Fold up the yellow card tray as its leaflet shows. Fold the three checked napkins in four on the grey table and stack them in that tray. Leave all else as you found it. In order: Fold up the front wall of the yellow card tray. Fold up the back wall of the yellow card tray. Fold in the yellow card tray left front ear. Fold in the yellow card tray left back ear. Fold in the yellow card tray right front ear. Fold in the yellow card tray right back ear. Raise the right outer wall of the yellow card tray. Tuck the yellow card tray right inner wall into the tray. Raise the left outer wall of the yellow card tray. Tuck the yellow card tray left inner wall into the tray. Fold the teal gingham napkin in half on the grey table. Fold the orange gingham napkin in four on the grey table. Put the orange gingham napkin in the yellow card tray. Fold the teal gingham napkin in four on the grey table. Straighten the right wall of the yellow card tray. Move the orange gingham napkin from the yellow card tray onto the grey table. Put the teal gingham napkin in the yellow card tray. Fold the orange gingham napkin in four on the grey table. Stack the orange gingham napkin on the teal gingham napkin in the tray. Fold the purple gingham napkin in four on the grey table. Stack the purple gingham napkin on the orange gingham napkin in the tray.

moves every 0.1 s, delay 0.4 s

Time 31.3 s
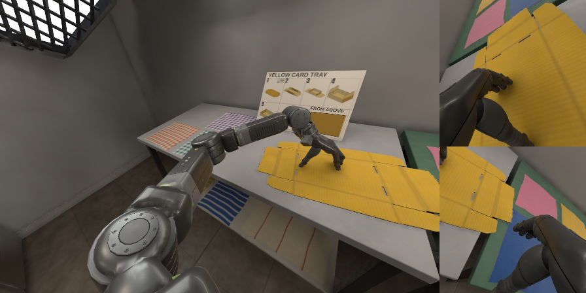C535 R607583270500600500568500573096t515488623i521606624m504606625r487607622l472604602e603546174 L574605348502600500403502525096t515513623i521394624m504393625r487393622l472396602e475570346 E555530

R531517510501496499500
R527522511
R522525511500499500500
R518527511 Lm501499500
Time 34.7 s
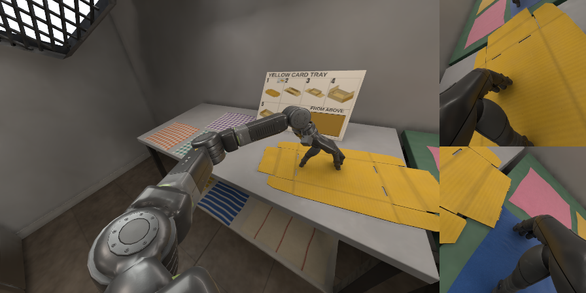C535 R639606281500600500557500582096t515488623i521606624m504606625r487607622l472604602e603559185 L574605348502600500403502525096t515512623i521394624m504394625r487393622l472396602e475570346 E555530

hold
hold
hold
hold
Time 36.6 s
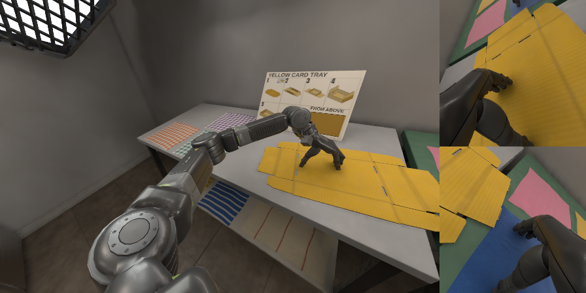C535 R639606281500600501557499582096t515488623i521606624m504606626r487607622l472604602e603559185 L575605348502600500403502525096t515512623i521394624m504394625r487393622l472396602e475570346 E555530

Rm500501500 L499498499i500493492m500493493r500491492
Lt500502498i500497496r500496496l499494493
Li500499498l500497496
hold
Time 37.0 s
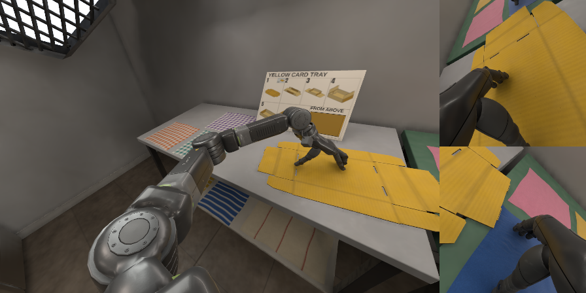C535 R639605281501600501557499582096t515488623i521606624m504606626r487607622l472604602e603559184 L574606348501600499403501525096t515532612i521376615m504377615r487380613l471387596e475570346 E555530

Rm500501500
L501499499t500500499
L504499498
L507500497500501500500
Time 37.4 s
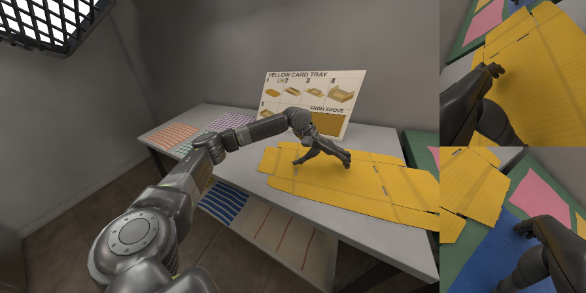C535 R639606281501600501557499582096t515488623i521606624m504606626r487607622l472604602e603559184 L574606348501600500403501525096t515537608i521370608m504370608r487370605l470377586e475570346 E555530

L512500496
Rm500501500 L515501495500502499500
L518500495
L516501495501502499500
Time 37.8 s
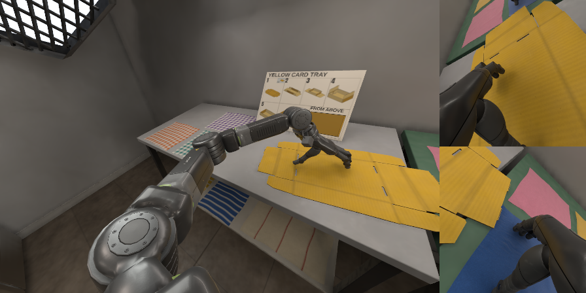C535 R639606281500600501557499582096t515488623i521606624m504606625r487607622l472604602e603559184 L574606348501600499403501525096t515536607i521371607m504370608r487369605l470376585e476570346 E555530

L513500496
L508500497
L504499499
hold
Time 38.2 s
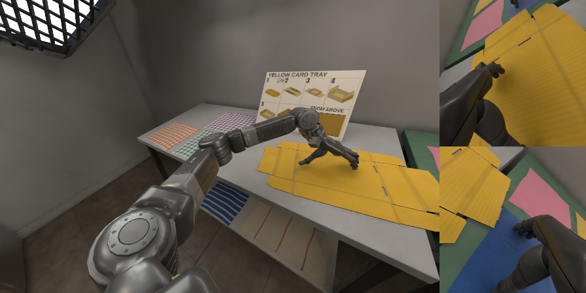C535 R639606281500600501557499582096t515488623i521606624m504606625r487607622l472604602e603559184 L580607346501600499404501527096t515536606i521371607m504370608r487369605l470376585e482571344 E555530

hold
Rm501502500 L499499499
hold
L499500499
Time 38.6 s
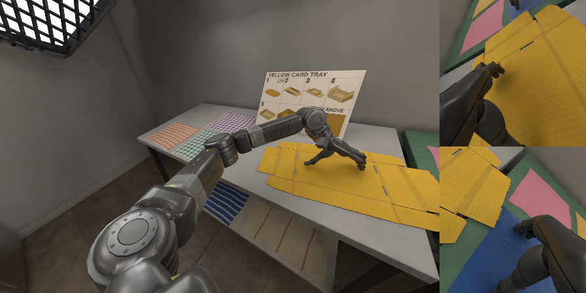C535 R639606281500600501557499582096t515488623i521606624m504606625r487607622l472604602e603559184 L584607345502600500404502529096t515536606i521371607m504370608r487369605l470376585e486570343 E555530

L500501499
L500502500
L500502500
L499502499
L499502499
L499502499
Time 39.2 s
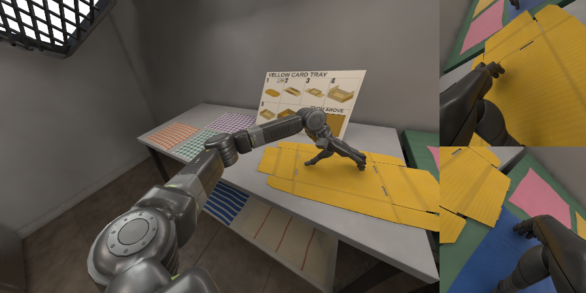C535 R639606281500600501557499582096t515488623i521606624m504606625r487607622l472604602e603559184 L584607345502600500404502528096t515536606i521371607m504370608r487369605l470376585e485571343 E555530

L500502500
L500502500
L500502499
Rm500501500 L499503499
